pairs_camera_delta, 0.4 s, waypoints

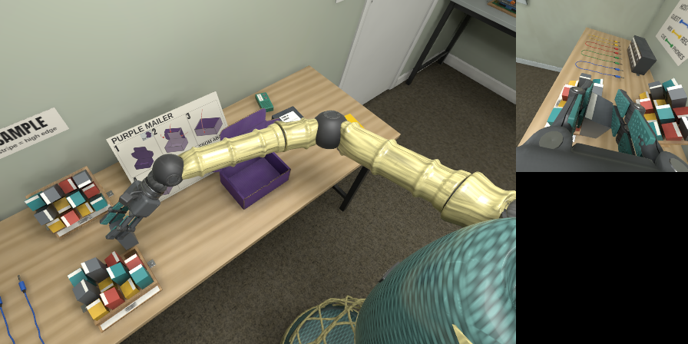R -397 151 845, -71 68 19, -55 -70 45, 39. Base. Camera 1053, 4 -56 -83

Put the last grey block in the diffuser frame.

position x=-25 y=+23 z=+10 rotation rx=+0.2 ry=-2.8 rz=-3.7 grip=-9 | base forward=+0 left=+0 turn_left=+0.0
